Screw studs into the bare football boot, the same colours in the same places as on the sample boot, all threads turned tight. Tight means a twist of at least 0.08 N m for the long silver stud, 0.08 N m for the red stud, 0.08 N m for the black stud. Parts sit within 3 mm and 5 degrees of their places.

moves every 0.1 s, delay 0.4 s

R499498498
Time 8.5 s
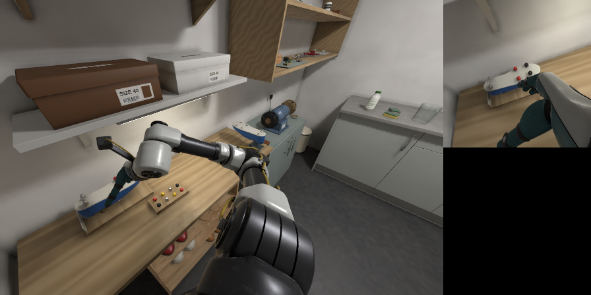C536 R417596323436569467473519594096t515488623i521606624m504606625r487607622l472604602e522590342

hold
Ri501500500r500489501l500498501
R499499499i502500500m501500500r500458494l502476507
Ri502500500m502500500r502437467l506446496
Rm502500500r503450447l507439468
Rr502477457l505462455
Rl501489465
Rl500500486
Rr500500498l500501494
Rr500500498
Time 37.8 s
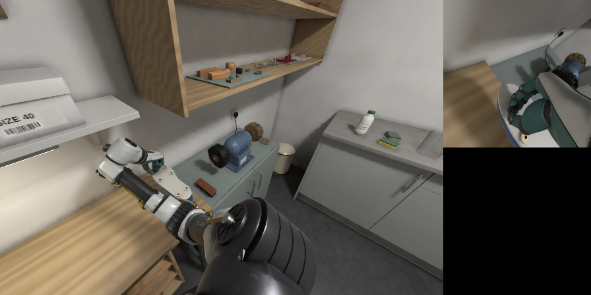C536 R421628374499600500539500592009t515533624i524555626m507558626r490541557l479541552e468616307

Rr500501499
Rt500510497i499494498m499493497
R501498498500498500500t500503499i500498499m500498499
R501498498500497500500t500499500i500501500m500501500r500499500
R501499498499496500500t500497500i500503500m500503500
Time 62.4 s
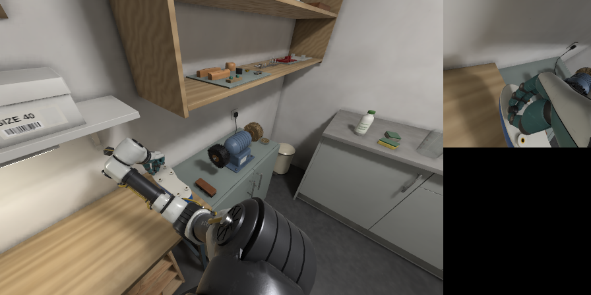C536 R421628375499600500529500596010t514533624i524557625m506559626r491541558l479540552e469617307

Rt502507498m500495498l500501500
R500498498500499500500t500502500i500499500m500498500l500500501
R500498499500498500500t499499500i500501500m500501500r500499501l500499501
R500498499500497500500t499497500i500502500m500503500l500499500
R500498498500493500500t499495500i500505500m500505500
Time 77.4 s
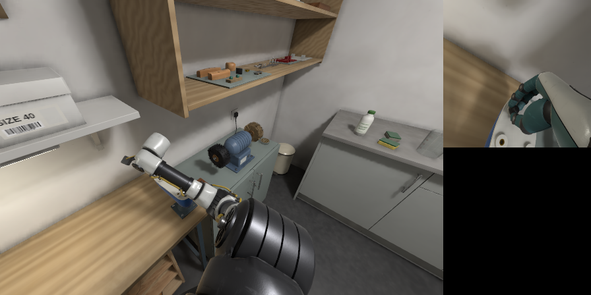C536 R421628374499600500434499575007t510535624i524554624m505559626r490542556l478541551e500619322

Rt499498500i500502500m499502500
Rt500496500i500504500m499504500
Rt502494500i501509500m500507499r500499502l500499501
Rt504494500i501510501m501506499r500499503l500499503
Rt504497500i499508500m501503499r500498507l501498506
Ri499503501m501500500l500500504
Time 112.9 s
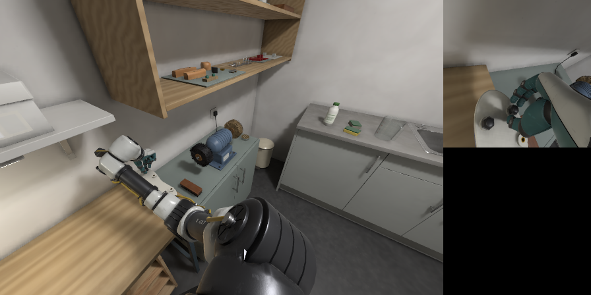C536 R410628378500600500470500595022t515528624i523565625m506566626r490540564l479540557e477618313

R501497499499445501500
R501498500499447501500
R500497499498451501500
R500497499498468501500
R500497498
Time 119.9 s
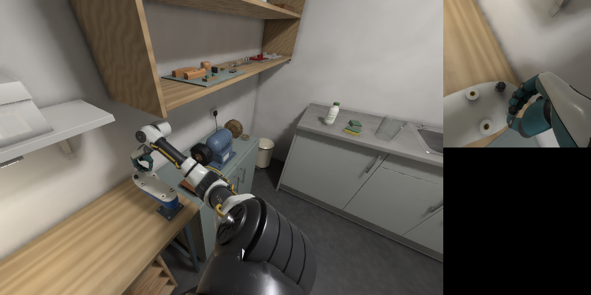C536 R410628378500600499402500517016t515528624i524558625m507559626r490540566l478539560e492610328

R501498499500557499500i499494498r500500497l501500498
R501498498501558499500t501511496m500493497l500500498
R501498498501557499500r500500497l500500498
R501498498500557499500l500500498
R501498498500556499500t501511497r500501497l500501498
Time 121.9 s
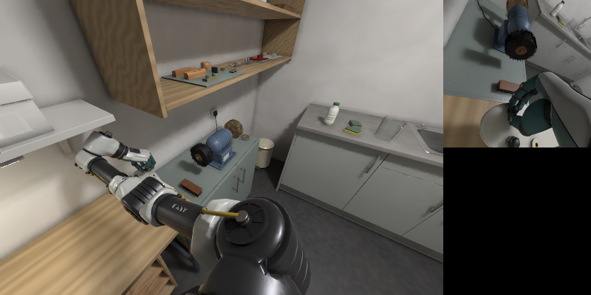C536 R410628378500600500584499554012t515532624i524559625m506559626r490542556l478542551e448592309

R501498498500453500500i500502500m500503500r500499502l500499501
R501498499500447500500t500499501r500498506l500498505
R501499499500444500500r500500505l500499504
R501498499500443500500i500501501r500499503l500500504
R500498499500443500500r500500502l501499504
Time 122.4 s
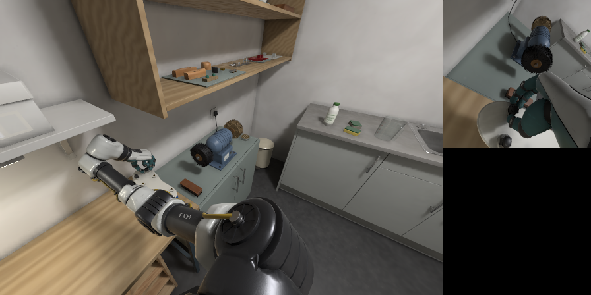C536 R410628378500600501551500586018t515530624i524563625m506562625r490542556l478542551e458608307

R500498499500442501500r500500502
R500498498499442501500m501500500r500500502l501499503
R501497498499443500500r500500502
R501497499499445500500r500500502
R500498499499446501500r500500502
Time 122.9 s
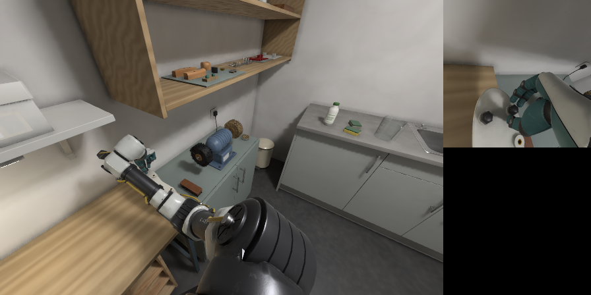C536 R410628378500600500455500589022t515529624i524565626m506565625r490540562l478539557e481618315

R500497499499446501500
R500497499499449501500
R500497499498464501500
R500497498498484501500
hold
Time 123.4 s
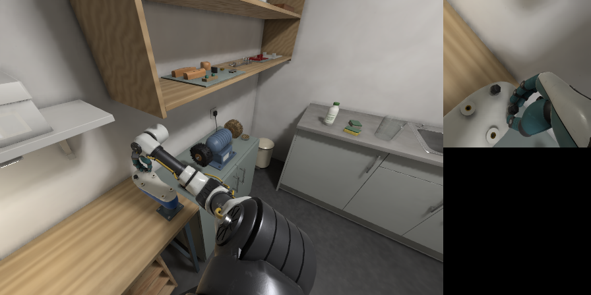C536 R410629377500600500401500512022t515529625i524565626m507565625r490540566l479539560e490607330

R502497499
hold
Rt500506500i500493500m500495500
R500498499501501500500
R500498499501503500500i500493500m500494500
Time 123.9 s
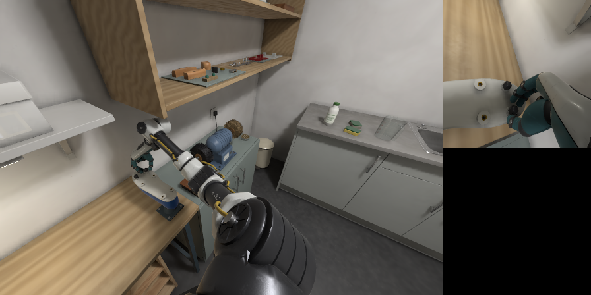C536 R410628377500600499404499471022t515529625i524565626m507565625r490540566l479539560e486602332

R501498498500504500500t500500499i500495500m500494500
R501499498500511500500t500500499i500498499m500494499
R501499499500528500500t501504499i499496498m500499499
R502499499500544499500t502511498i499495498m499498498r500500499l500500499
R502498498500552500500t502516496i498493498m499495497r500500497l500500497
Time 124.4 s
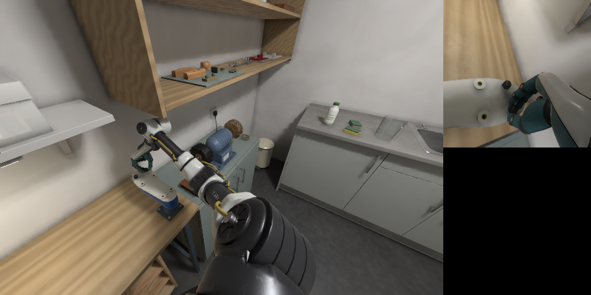C536 R410628378500600500404499474013t515532625i524559626m507559626r490540566l479539560e486602332

R500498498501555500500t502517495i498491497m499491496l501500497
R499498498501556500500t503515495i498490496r500500497
R499498498500556500500r500500497l501501497
R500498498500557500500i498491497
R500498499500557499500r500500497l500500498
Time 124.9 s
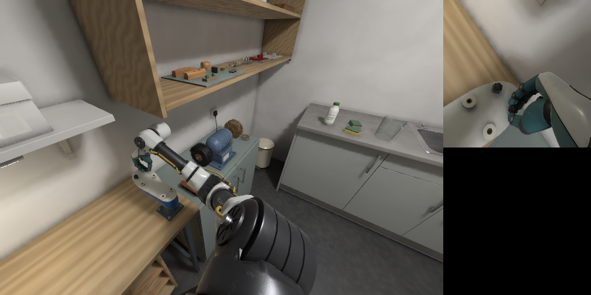C536 R410628378499600499407500536010t514534624i524558626m506559625r490540564l479539558e491613325

R500498498500558499500m500493497r500500497l500500498
R500498498500557499500
R500498498500558499500
R500498498500556499500t505516495m499492496r500501498l500501499
R500498498500550499500
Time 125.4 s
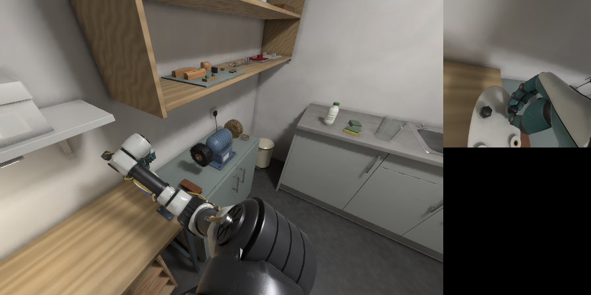C536 R410628378498600500479500598010t513533624i524557626m506558625r490540560l479540554e471616310

R500498499500542499500
R500498499499536499500t506516495r499501499l500501499
R500498499499524499500
hold
R501497499500502500500r500502499
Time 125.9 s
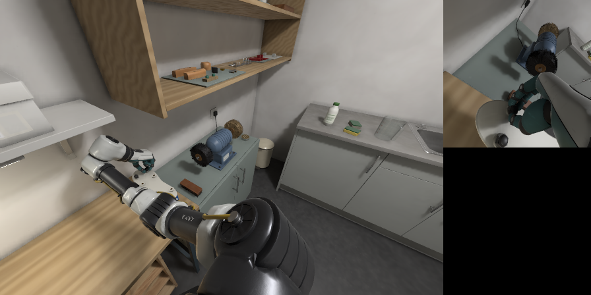C536 R411628378499600501567500574010t513533624i524557626m506558625r490541557l479541552e452600308

hold
hold
R500498499499499500500t503509498i499496499m500496498r500499500
R500498499499498500500t500501500i500499500m500499500
R500498499500496501500t500498500i500502500m500502500
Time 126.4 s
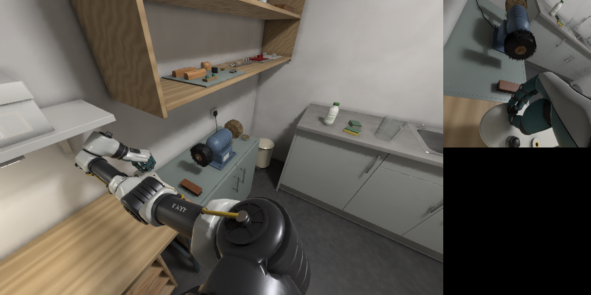C536 R411628378500600501585499553010t513533624i524557626m506558625r490543556l478542551e448591310

R501498499500493501500t500496500i500504500m500504500
R501498499499481500500t501494499i500509499m500507499r500499502l500499501
R500498498499468499500t502495500m500506500r500497503l500499503
R501498498500459500500t502499500i499504500r500499506
R501498498500452500500t501502500l501499505
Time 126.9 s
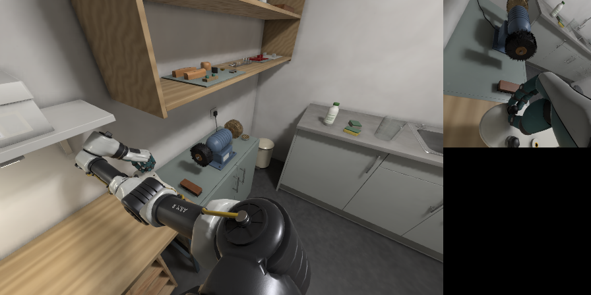C536 R410628378500600501583499556013t513531625i524558626m506559626r490542556l478542551e449594309

R502498498500446500500r500500503
R501498498500443500500r500500502l500500503
R501498499500442501500r500500502l500500502
R500498499500443501500r500500502l500500502
R500498499500443500500r500500502
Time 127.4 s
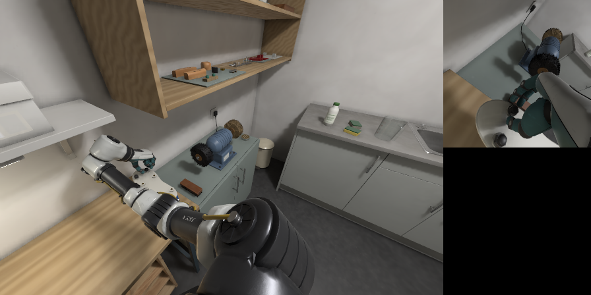C536 R410628378500600500532500595024t515527624i524566626m506566625r490540562l478540556e463612307

R500498499500443500500r500500502
R500498499499443501500l501499501
R500497498498445501500
R500497499499446500500
R500497499499447501500
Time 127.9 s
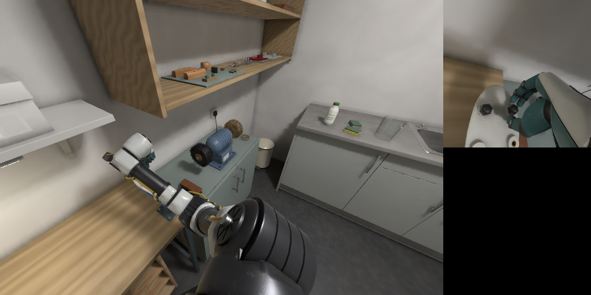C536 R410628378500600501437500577023t515528624i523565626m506566625r490540565l478540559e485617319

R500498499498450501500
R500497499499466501500
R500497498499485501500
hold
hold
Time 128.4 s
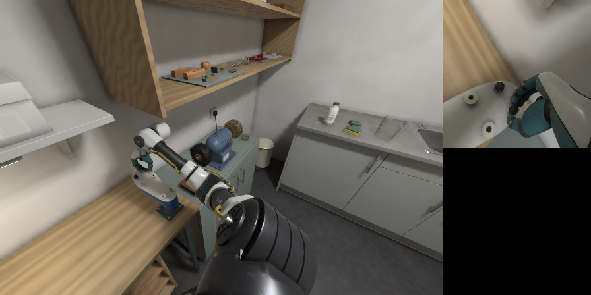C536 R410629377500600500400500492023t515528624i523565626m506566625r490540566l479539560e488604332

hold
hold
R500498499500501500500t500504500i500494500m500495500
R500498498500503500500
R500497498500504500500i500493500m500495500
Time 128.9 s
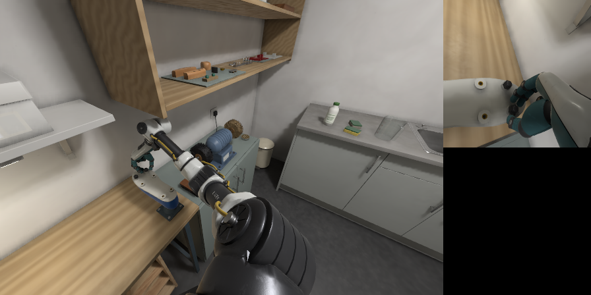C536 R410628377499600499404499471023t515528624i523565626m506566625r490540566l479539560e485602332

R501498498500507500500t500504500i500493499m500495500
R501498499501523500500t500499500i500493499m500495500
R501499499501540499500i500499499m500497500
R501499498500550500500t501506499i499497499m500498499l500500499
R501499498500554500500t502511497i498494498m500496497r500500497l500500498
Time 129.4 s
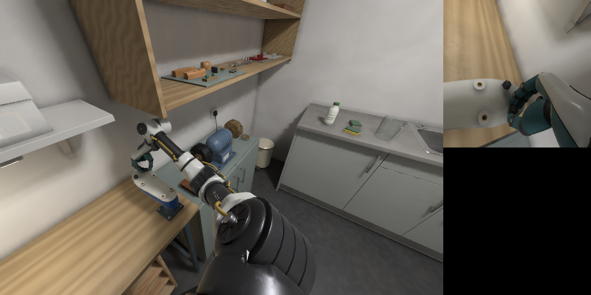C536 R410628377499600499403499475014t515531624i524559626m506560625r490540566l479539560e487603332

R501498499500555500500t502515495i498492497m500493496l501500497
R500498499501556500500t502513496i498491497r500500497
R500498499501557500500r500500497l501500497
R501498499500558499500t501512496r500500497
R501498498500557499500i499493497r500500497l500500498
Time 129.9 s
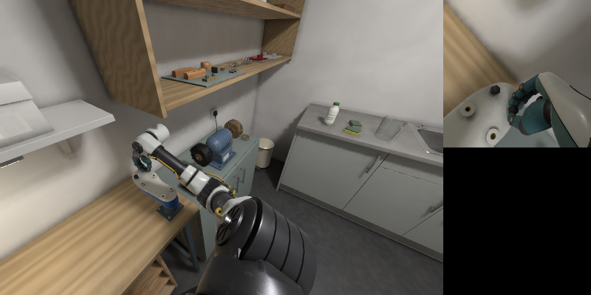C536 R410628378499600499412500548010t515533624i524557626m506559625r490540564l479539558e489615323

R501498498500557499500t501513496r500500497l500500498
R501498498500557499500
R500498498500557499500t502512497m499494497r500501498l500501498
R500497498500551499500t502508498i498496499m499495498r500501498
R501497498500544499500t503509498i498495499
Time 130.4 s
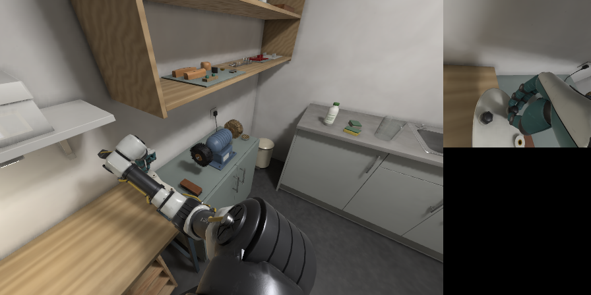C536 R410628378498600500494500600010t514533624i524556625m506558625r490540560l479539555e468615308

R501497498500539499500t503511497i498494498m500494498r499501499l500501499
R501497498500528500500t503513496i498492497m500493497
R501498498500514500500r499501499l500501499
Rt502511497i498493497m500493497r500502499l500501499
Rt502508498i499495498m500495498
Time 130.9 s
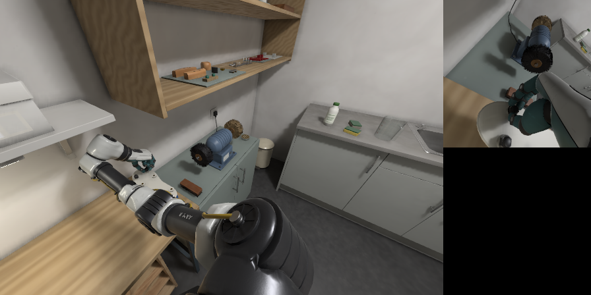C536 R410628378500600501574500568010t514533624i524557626m506559625r491541557l479540552e450596309

hold
Rt501506499i499496499m500497499
R501497498500499500500t500502500i499499500m500499500
R501497498500497500500t500499500i500501500m500501500r500499500
R501498498500496500500t500497500i500503500m500503500
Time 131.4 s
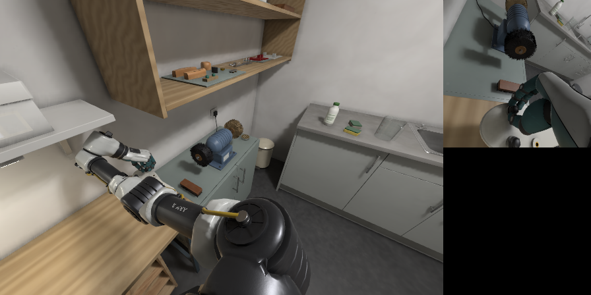C536 R410628378500600500585500553010t515533624i524557625m506559625r490543556l478542551e447591310

R501498498501493500500t500495499i500506499m500506499r500499501l500500501
R501498498501481500500t500495499i500508499m500506499r500498503l500499501
R501498499500468500500t500498500i499506500m500504500r500499506l501498505
R501499499500460500500i500503500m500501500r500499505l500499504
R501498499500453501500i499500500l500499503
R501499498500447500500t501501500i500499500r500500502l501498503
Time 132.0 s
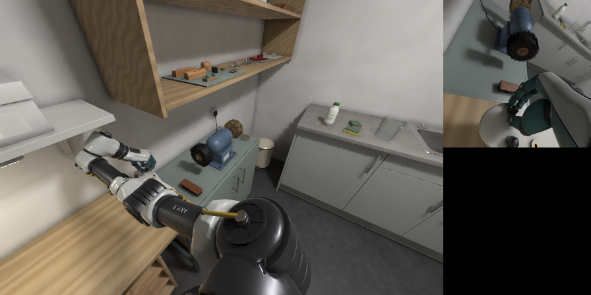C536 R410628378500600501580499560019t514529624i524562625m506563625r490542557l478542551e450597308

R501498499500444500500r500500502l501499503
R501498499500443500500r500500502
R500498499500443500500r500500502
R500498499500443500500r500500502l500500501
R500498499499443501500l500500501
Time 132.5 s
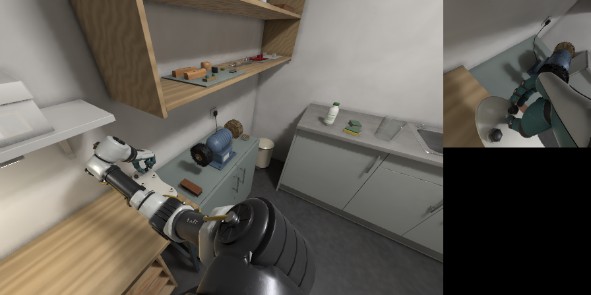C536 R410628378500600500512500599023t515528624i524566625m506566625r490540563l479538557e467615308

R500498499499443501500
R501498498499444501500
R501497499499445501500
R501497499499447501500
R500497499499450501500
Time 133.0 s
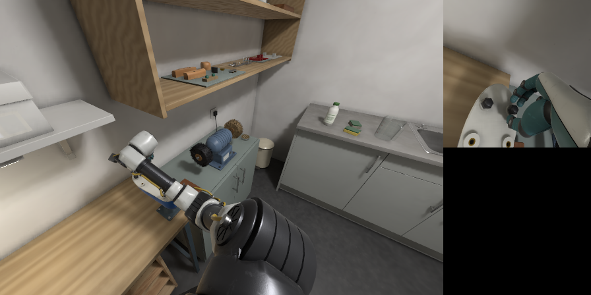C536 R410629378500600500422500563022t515528624i524565625m506566625r490540566l479539559e489615323

R500497499499466501500
hold
R501498498
R501497498500500500500
hold
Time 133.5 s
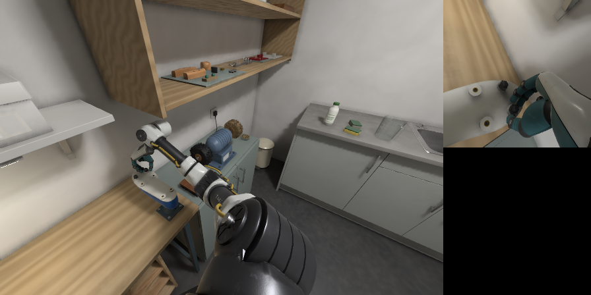C536 R410628377500600500403500477022t515528624i524565625m506566625r490540566l479539559e486602332

hold
R500499499500501500500t500504500i500495500m500495500
R501499499500503500500
R501498498500504500500t500504500i500495500m500495500
R501498498500507500500t500499500i500495500m500495500
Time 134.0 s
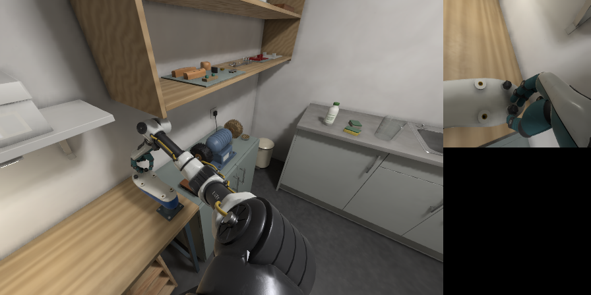C536 R410628378499600499404499471022t515528624i524565625m506566625r490540566l479539559e485602332

R501498498500523499500t500498500i500495500m500495500
R501499499500540499500m500495500
R501499498501549500500t500501500i500498500m500499500
R501499498501551500500t501506499i499497499m500497498
R501499499500552500500t501512497i499495498m500494497r500500497l501501498
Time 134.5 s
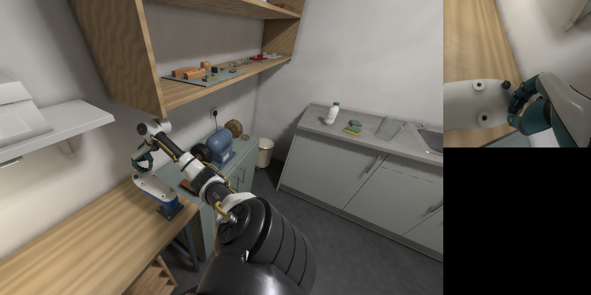C536 R410628377500600499402499480014t515531624i524559626m506559625r490540566l479539559e488604331

R501498499500552500500t501514496i498493497m500492496
R501498499501552500500r500500497l501500497
R501498499501551499500i498493497m499491496r500500497l500500498
R501498499501552499500t501513496r500500497l500500498
R501498499500552499500i499494498r500500497l500500498
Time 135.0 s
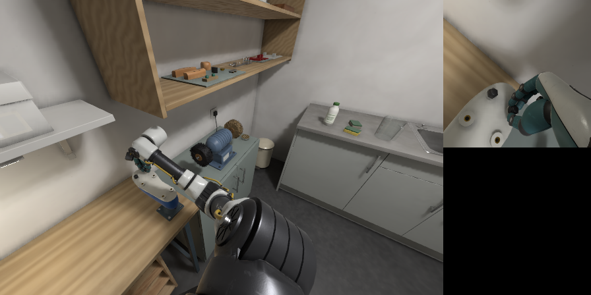C536 R410628378499600499421500562010t515533624i524556625m506559626r490540564l479539558e486616320

R502498498500552499500r500500497l500501498
R502498498500552499500
R501498498501551499500r500501498l500501498
R501498498501548499500
R501497498500531499500
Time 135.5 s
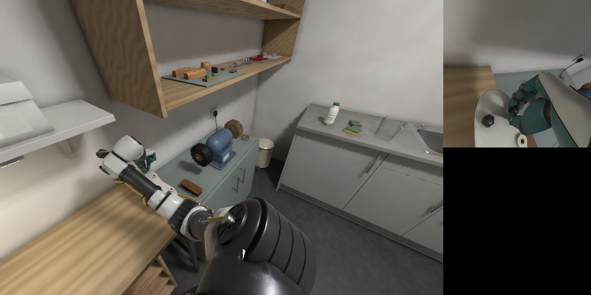C536 R410628378499600500500500600009t515533624i524556625m506558626r490540560l479539555e466614308

R501497498500513500500r499501498l500501498
hold
Rt501510497i499495498m500492497
Rt501509498m500493497r500502499
R501498498500499500500t500505499i499498500m500496499r500501500
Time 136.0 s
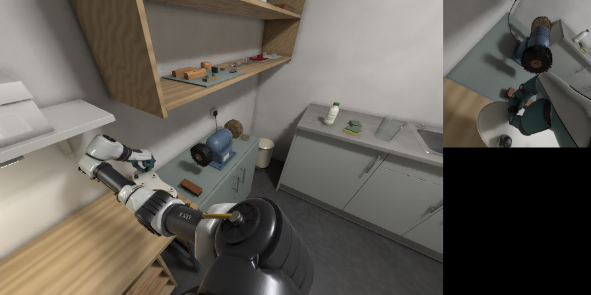C536 R411628378500600501567499574009t515533624i524556625m506558626r490541558l479541552e453601308

R501498498500498500500t499500500i499500500m499500500r500499500
R501498498500497500500t500498500i500502500m499502500
R501498498500496500500t500496499i500504499m500504499r500499500
R501498499500486500500t500495500i500508500m500507499r500499502l500499501
R501498499500468500500i500508499m500505499r500499504l500499503
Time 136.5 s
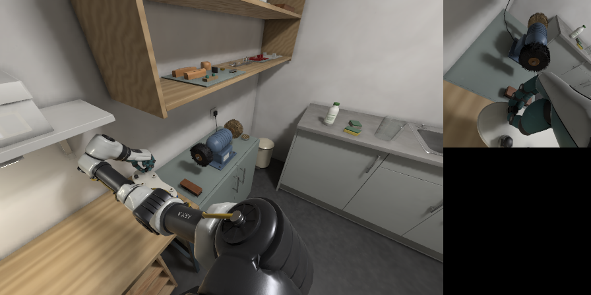C536 R410628378500600501567499575011t515532624i524557626m506559626r490542556l478542551e453601307

R501499499500454500500t500499501i500505500r500499507l501497504
R501498499500449501500i500501500l501499505
R501498499500448501500
R501498499500448500500r500500502l500499503
R500498499500449500500r500500502l500500502
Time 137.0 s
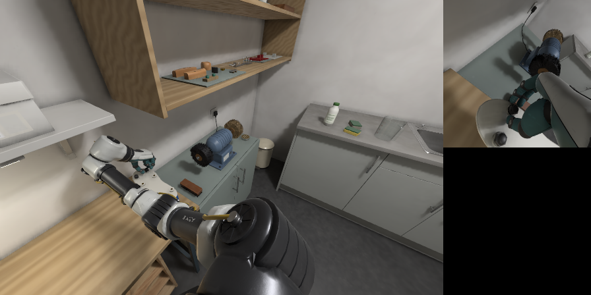C536 R410629378500600500533500595024t515527624i524566625m506566625r490540560l478540554e461610307

R500498499500448500500r500500502l500500502
R500498499500448501500r500500502
R500498499499448501500
R501497498499449501500
R501497499499449500500
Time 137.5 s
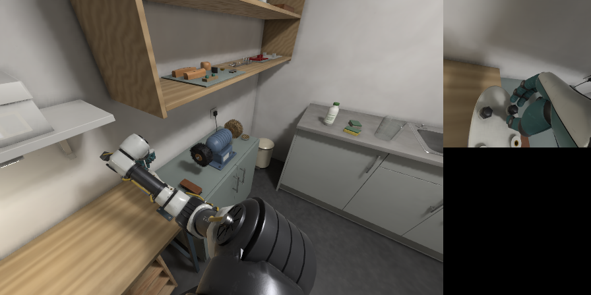C536 R410629378500600500445500583023t515528625i524565625m506566625r490540565l478539558e481618316

R500497499499449500500
R500497500499448501500
R500497499499459501500
R500497498499478501500
hold
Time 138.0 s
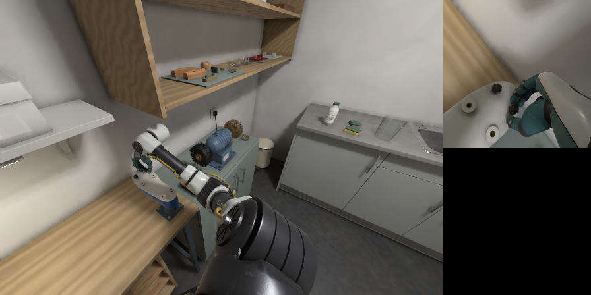C536 R410629377501600500400501508023t515528625i524565625m506566625r490540566l478539559e490608329

hold
hold
hold
hold
R500498499500501500500t500506500i500496500m501496500
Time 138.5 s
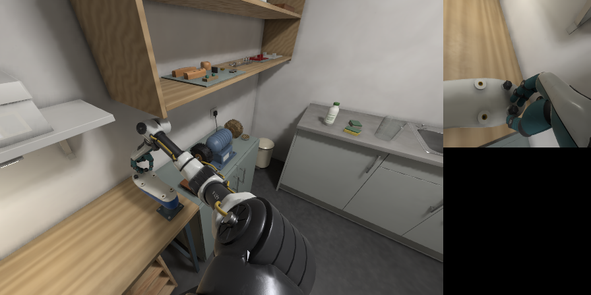C536 R410628377500600500404500471023t515528625i524565625m506566625r490540566l478539559e485602332

R500498499500502500500
R501498499500503500500t500506500i500495500m500496500
R501498498500503500500t500501499i500495500m500495500
R501499498500504500500t500500499i500495500
R500499498500506500500i500499500m500495500
R501498499500517500500m500495500
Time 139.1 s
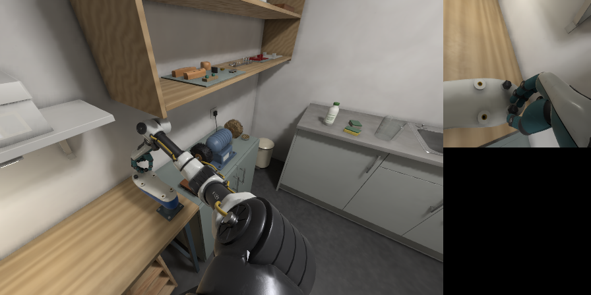C536 R410628378500600499404500473016t515531625i524562625m507563625r490540566l478539559e486602332

R501498499500529500500t501509498i499496499m500498499r500500499
R501498498501535500500t502517495i498492497m499495497r500500497l501500498
R501498498501537500500t503522493i498490497m499492495
R500498498500535500500i498490496m499489494r500500497l501501497
R500498498500533500500t505521493i498489496r500500497
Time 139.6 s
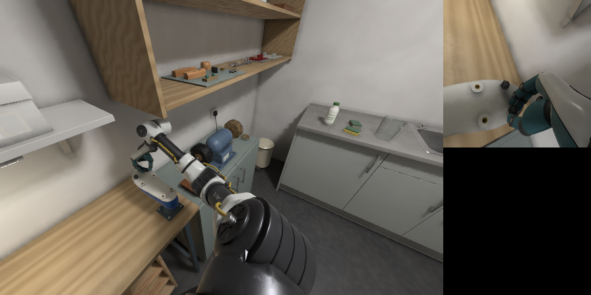C536 R410628378500600499400500491013t514530624i524559625m507558626r490540566l478539559e490606331

R500498498500532500500t506520493r500500497l500500498
R500498499501532500500r500500497l500500498
R500498499501532500500
R500498499500532499500t509521493i498492497r500501497l500501498
R501498499500532499500
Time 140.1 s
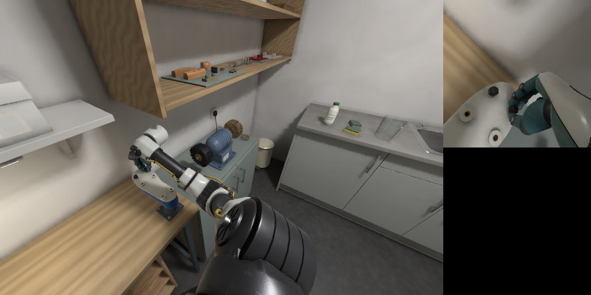C536 R410628378499600499413500550009t511533624i524557625m506559625r490540562l479540556e490615323

R501498499500532499500
R501498499500532500500t513520493m499487494r500501498l500501498
R501497499500530500500
R501497499501520499500
R501497499501508499500t515519493i497492497r499502499
